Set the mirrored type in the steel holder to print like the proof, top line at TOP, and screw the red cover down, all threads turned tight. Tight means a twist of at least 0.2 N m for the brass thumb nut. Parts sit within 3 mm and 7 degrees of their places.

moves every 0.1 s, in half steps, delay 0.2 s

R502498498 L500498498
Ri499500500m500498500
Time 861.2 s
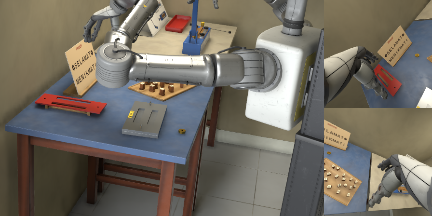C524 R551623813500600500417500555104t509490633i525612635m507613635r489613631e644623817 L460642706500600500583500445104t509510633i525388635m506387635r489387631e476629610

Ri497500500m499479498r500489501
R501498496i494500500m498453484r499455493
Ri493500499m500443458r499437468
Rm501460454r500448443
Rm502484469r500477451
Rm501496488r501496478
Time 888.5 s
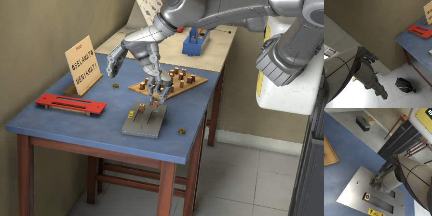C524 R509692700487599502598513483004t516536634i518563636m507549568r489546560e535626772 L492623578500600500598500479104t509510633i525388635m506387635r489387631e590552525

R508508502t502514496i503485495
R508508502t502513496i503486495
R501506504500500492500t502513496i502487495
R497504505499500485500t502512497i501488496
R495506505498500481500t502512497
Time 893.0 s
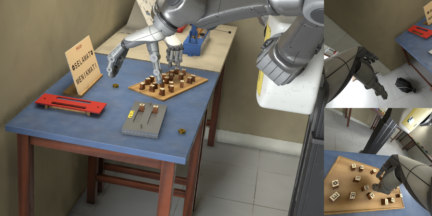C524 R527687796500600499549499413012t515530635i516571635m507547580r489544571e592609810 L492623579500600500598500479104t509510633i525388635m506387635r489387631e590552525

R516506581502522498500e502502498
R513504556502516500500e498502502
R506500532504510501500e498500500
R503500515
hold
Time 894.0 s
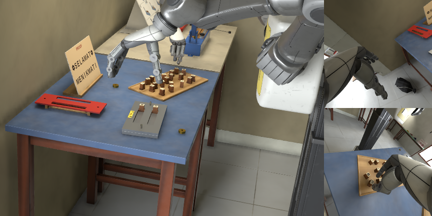C524 R531689817500600500532500405012t515530635i516571635m507547580r489544571e593609810 L492623579500600500598500479104t509510633i525388635m506387635r489387631e589552525

R507530495
R507538495
R505538497
R503526496
R502512498
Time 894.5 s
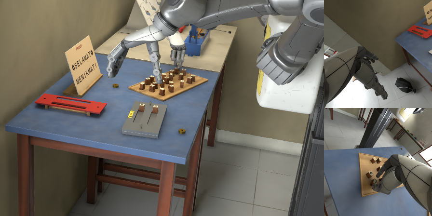C524 R532696817500600500532500405012t515530635i516571635m507547580r489544571e593613810 L492623579500600500598500479104t509510633i525388635m506387635r489387631e589552525

hold
hold
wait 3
R501498496
hold
R501498496
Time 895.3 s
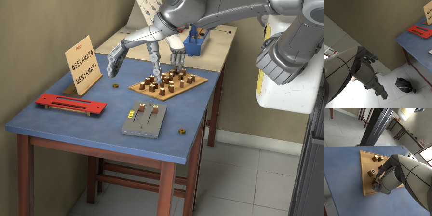C524 R532698816500600500532500405012t515530635i516571635m507547580r489544571e592614810 L492623579500600500598500479104t509510633i525388635m506387635r489387631e589552525

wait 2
Rt501503499
Rt501506500i500496501
Ri500496500
R502496498i500495500
hold
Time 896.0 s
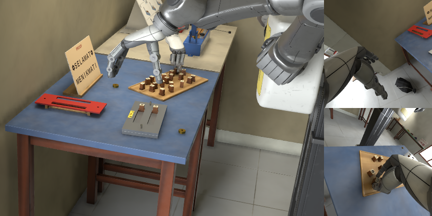C524 R532698816500600500532500405006t516535634i516568636m507547580r489544571e592614810 L492623579500600500598500479104t509510633i525388635m506387635r489387631e589552525

Rt501508498i502491498m499500499r500500499
Rt501515495i502485495m500500497r500500497
Rt502518493i503483493m500500496
R502496498t501516494i502484494r500500497
R502482498t502517494i503483494m500500497r500500497
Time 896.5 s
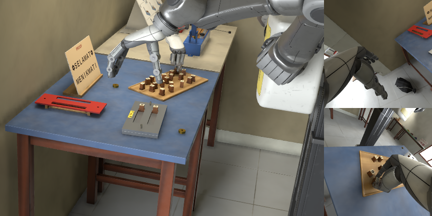C524 R532698816500600500532500405003t516537634i517565635m507547577r489544569e593614810 L492623579500600500598500480104t509510633i525388635m506387635r489387631e589552525

R500468498t502518494i503482494m500500497r500500497
R500454498t502518494m500500497r500500497
R501452494500502500500t502519494m500500497r500501497
R498464477500510500500t502519494m500500497r500501497
R493480454500522498500t502518494m500500497r500501497e512478502
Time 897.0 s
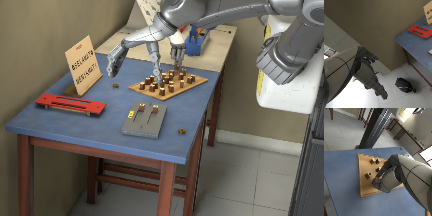C524 R532690816500600500532500405003t516537634i517564635m507547573r489544564e595610810 L492623579500600500598500479104t509510633i525388635m506387635r489387631e589552525

R487488424498536498500t502517494i503483494m500500497r500501498
R481488402498548498500t502515495i503484495m500501498
R479488383501556496500t501515495i502485495m500501498r500502499
R477488369501562496500t501514496i502485495m500501499
R477488363500566498500t501513496i502486495e527470499
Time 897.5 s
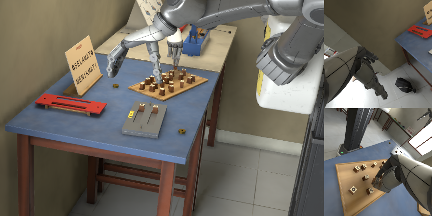C524 R527687796503600501498501400003t516537634i517565636m507548568r489546561e602603811 L492623579500600500598500479104t509510633i525388635m506387635r489387631e589552525

R476492365500566498500t501513496i502487495e513476498
R477494373500564498500t501512496i502488496e502486498
R477496379500560498500t501513496e490494498
R479496383500556498500t501515495i502486495e484510501
R480496386502554498500t501515495i502485495
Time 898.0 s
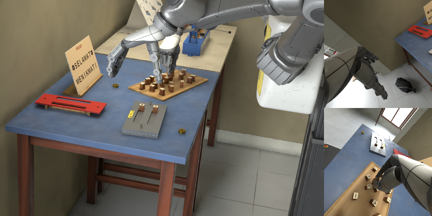C524 R521685762508600501444505417004t516537634i517565635m507548568r489547560e604598811 L492623579500600500598500479104t509510633i525388635m506387635r489387631e589552525

R481500382502554498500t501515495e459564502
R479502373504558501500t501515495e436602493 Le496504499
R474504366504564499500t501515495
R470504363504566499500t501515495
R472504366506564499500t501515495
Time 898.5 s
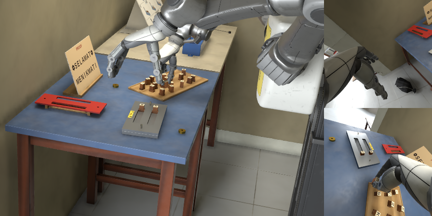C524 R516686731512599499411511456004t516537634i517565635m507548568r489547560e589617809 L492623579500600500598500480104t509510633i525388635m506387635r489387631e589552525

R474506374508562500500t501515495
R479506390506554499500t501515495
R485506413506540499500t501515495e392548409
R491504441504528499500t501515496e422514431
R496502469504516499500t501514496e453502458
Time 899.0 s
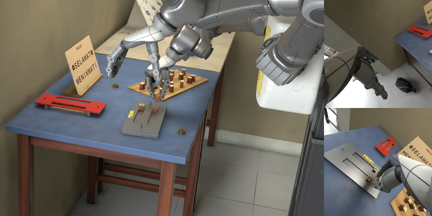C524 R510688701514599498401514505003t516537634i517565635m507548568r489547560e555641786 L492623578500600500598500479104t509510633i525388635m506387635r489387631e589552525

R499500485502508500500t501514496e479502482
Rt501513495i502486495e493502493
R502500502500500500500t501513496
R502500502t501513496i502487496
Rt501515495i502485495
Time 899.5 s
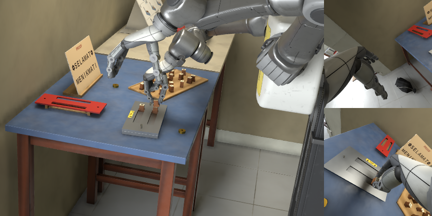C524 R509688696514599498402514513004t516537634i517565635m507548568r489547560e548642781 L492623578500600500598500480104t509510633i525388635m506387635r489387631e590552525

Rt502516495
Rt501515495
R504498503t501515495
Rt501515495
Rt501515495
R502500502t501514495
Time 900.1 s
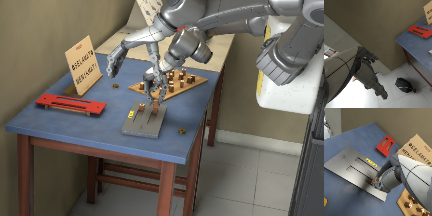C524 R509688697514599498402514513004t516537634i517565635m507548568r489547560e548642781 L492623578500600500598500480104t509510633i525388635m506387635r489387631e590552525

Rt501514496
Rt501515496
R502504500t501515495
R500514500t501514495
R502520500500502500500t501513495i502486495
R502522502t501513496
R500516502t501515496i502485495
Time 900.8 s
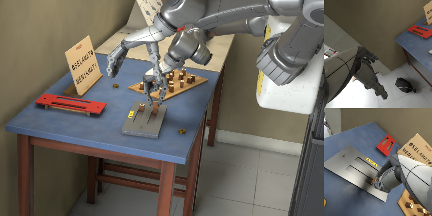C524 R508691697514599498402514513004t516537634i517565635m507548568r489547560e549644780 L492623578500600500598500479104t509510633i525388635m506387635r489387631e590552525

R498512502t502518495i503483494
R498508502t502518494
R497508504t502516495i503484495
R501506504501500506500t501514495i502485495
R507506504501500515500t501513496i502486495
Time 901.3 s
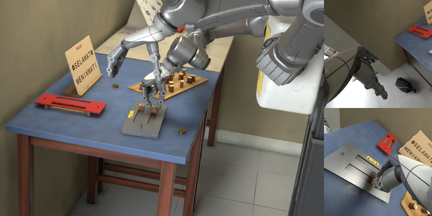C524 R507694697514599498402514514003t516537634i517565636m507548568r489547560e550646780 L492623578500600500598500480104t509510633i525388635m506387635r489387631e590552525

R512506502502500519500t501512496i502487495
R510506502502500519500t501511497i502488496
R508504502502500513500t501512496
R506500501501500506500t501514495i502486495
Rt501514495
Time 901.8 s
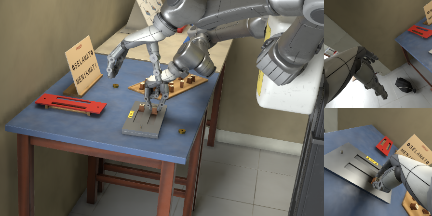C524 R508696697501600500401501514004t516537634i517565635m507548568r489547560e553650781 L492623578500600500598500479104t509510633i525388635m506387635r489387631e590552525

Rt501514496i502485495
Rt501514496i502486495
R502498500t501506498i501494498
Rt500500499i500501500
Rt500499500
hold
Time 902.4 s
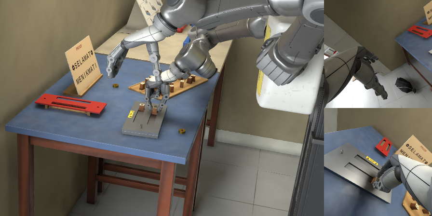C524 R509696697500600500401500514004t516536634i517565635m507548568r489547560e553650781 L492623578500600500598500480104t509510633i525388635m506387635r489387631e589552525

Rt500499500i500501500
Rt500498500i500502500
Rt499496500i499504500
Rm500500502r500499502
Rr500498505
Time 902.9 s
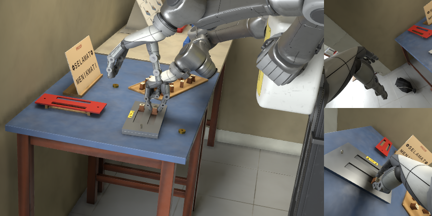C524 R509696697500600500401500514008t516534634i517568636m507548568r489547560e553650781 L492623578500600500598500479104t509510633i525388635m506387635r489387631e589552525

Rm500499507r500499506
R502490502m500499504r500499506
R502480502m499499508r500499505
R502466500r500498504e487476504
R502458500m499500505r500499503
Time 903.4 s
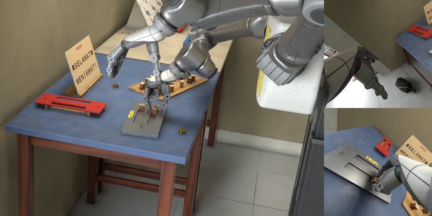C524 R508695697500600500401500514012t515531634i516571636m507547574r489545567e553650781 L492623578500600500598500479104t509510633i525388635m506387635r489387631e589552525

R502448500
R502442500r500500501
R502442498500498500500e509556475
R502460502500500500500e521588467
Re517556479
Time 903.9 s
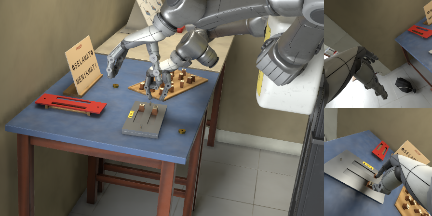C524 R508682697500600500401500514012t515531634i516571636m506547579r489544571e550648779 L492623578500600500598500479104t509510633i525388635m506387635r489387631e590552525

hold
hold
hold
hold
hold
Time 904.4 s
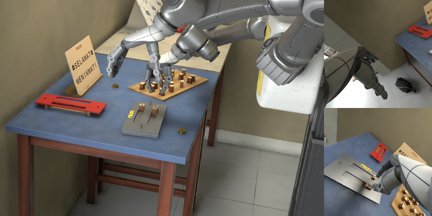C524 R508679697500600500401500514012t515531634i516571636m506547579r489544571e553655777 L492623578500600500598500479104t509510633i525388635m506387635r489387631e589552525

R498498500500498502500i501499500
R492496498497496504500
R484494497496494507500
R476494495496492509500e502488513
R469492494495488513500i499500500m500500501e503480517
R461486492493486517500e506478520
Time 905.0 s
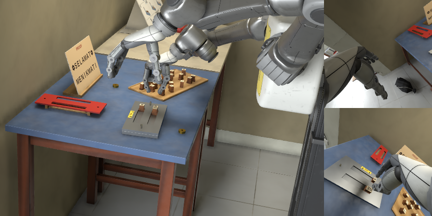C524 R505679696496600498401496510012t515531634i517571636m506547579r489544571e553654778 L492623578500600500598500479104t509510633i525388635m506387635r489387631e589552525

R455482493494482521500e508478522
R451478492495478525500e509476524
R448474494496474528500e513474527
R446470495498470530500e516470530
R446464495499466535500e518468530
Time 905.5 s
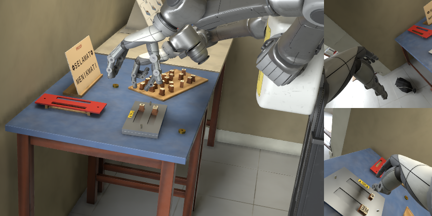C524 R491674693478597492403478492012t515531634i516571636m506547580r489544571e554647783 L492623578500600500598500479104t509510633i525388635m506387635r489387631e590552525

R449462498503462537500e520464533
R455462499508458540500e522464533
R465462503514452542500e524462531
R474464505518448540500e526460532
R486472509522446541500e528458532
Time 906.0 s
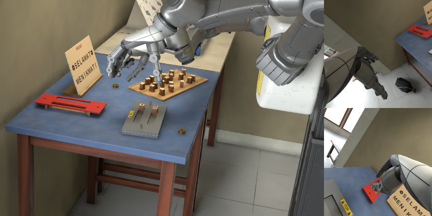C524 R477664692452587485424451458012t515531634i516571636m506547580r489544571e558637791 L492623578500600500598500480104t509510633i525388635m506387635r489387631e590552525

R499482514527444540500e529456530
R512494521534440535500
R524506531538438532500
R534518542541438529500
R546532554544438523500
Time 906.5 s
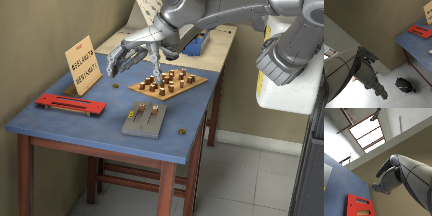C524 R477660696435572477475451417012t515531634i516571636m506547580r489544571e566625799 L492623578500600500598500479104t509510633i525388635m506387635r489387631e590552525

R555544570546438515500e533452521
R562550586547438508500e535456519
R569556602549440502500e531458517
R575554613548442495500e529456516
R581550624545446489500e534458515
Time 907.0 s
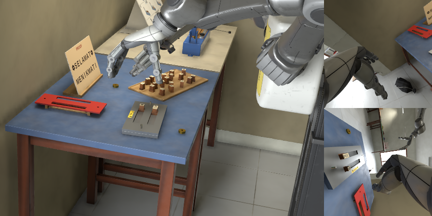C524 R491672715438573471531489405012t515531634i516571636m506547580r489544571e576614805 L492623579500600500598500479104t509510633i525388635m506387635r489387631e590552525

R585542633542452482500e531458510
R587534636541456478500e527464507
R589522636538460475500e525468505
R588512632535466470500e524472505
R585502623531470469500e524478505
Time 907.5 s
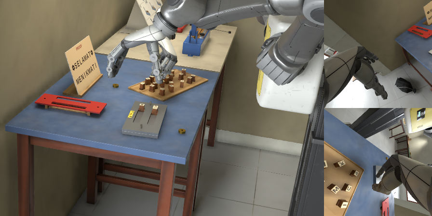C524 R514683749460589479568513428012t515531634i516571636m506547580r489544571e586604808 L492623579500600500598500479104t509510633i525388635m506387635r489387631e590552525

R581494612526474471500
R576488601522480470500
R568482587520484471500
R559482573515488475500
R549482559512490480500
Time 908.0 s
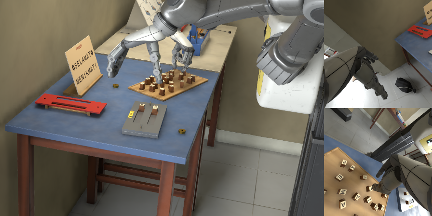C524 R535682779487599493584508447012t515531634i516571636m506547580r489544571e593598809 L492623579500600500598500479104t509510633i525388635m506387635r489387631e589552525

R538484544509494484500
R527488528507496487500
R515492515
R507496506503498496500
hold
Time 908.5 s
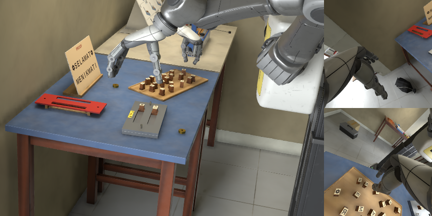C524 R544678789500600499588500452012t515531634i516571636m506547580r489544571e596596809 L492623579500600500598500479104t509510633i525388635m506387635r489387631e589552525

hold
hold
R502498498
hold
R503498496
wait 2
R502504498
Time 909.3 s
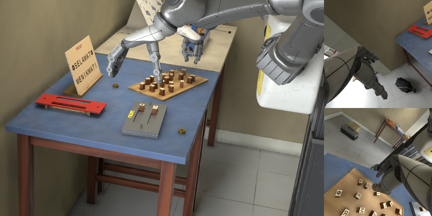C524 R544678789500600500588500452012t515531634i516571636m506547580r489544571e595596809 L492623579500600500598500479104t509510633i525388635m506387635r489387631e589552525

R502532498
R502558498
R502552500
R500528500
hold
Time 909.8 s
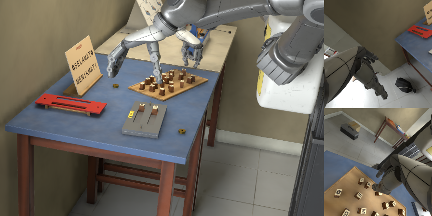C524 R544686789501600500588499452012t515531634i516571636m506547580r489544571e593600809 L492623579500600500598500480104t509510633i525388635m506387635r489387631e589552525

hold
hold
hold
hold
hold
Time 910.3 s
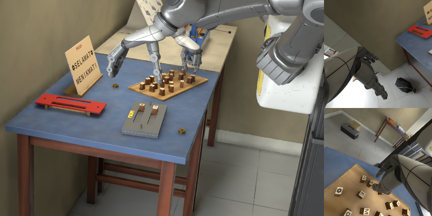C524 R544689789500600500588500452012t515531634i516571636m506547580r489544571e593601809 L492623579500600500598500479104t509510633i525388635m506387635r489387631e589552525

R504516499
R508532502
R508540502
R506538501
R502526498
R502512498
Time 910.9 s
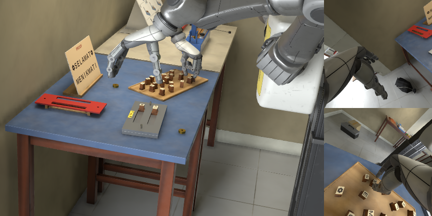C524 R545696790500600500588500452012t515531634i516571636m506547580r489544571e592604809 L492623579500600500598500480104t509510633i525388635m506387635r489387631e589552525

hold
hold
hold
Rt500503500i500495500
Rt501505500i501493500
Ri501493499
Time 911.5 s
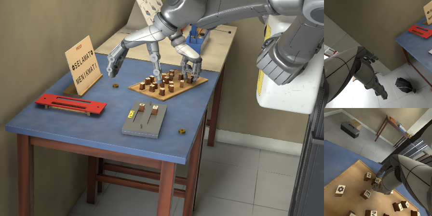C524 R545698790500600500588500452011t515531634i516570636m506547580r489544571e591605809 L492623579500600500598500479104t509510633i525388635m506387635r489387631e589552525

R502498500t501504500
Rt500503499i500495499
Rt501510497i501489497m500500497r500500498
Rt502516495i503483494r500500497
Rt501518494i503482493m500500496r500500497
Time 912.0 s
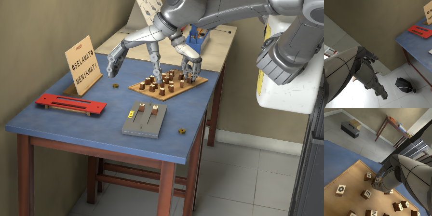C524 R545698790500600500588500452004t516535634i517564636m506547580r489544571e591605809 L492623579500600500598500479104t509510633i525388635m506387635r489387631e589552525

R500490498t502518494m500500497r500500497
R500476498t502518494m500500497r500500497
R502462498t502518494m500500497r500500497
R502452498t501517494i503483494m500500497r500500497
R498456489500498500500t501517495m500500497r500501497
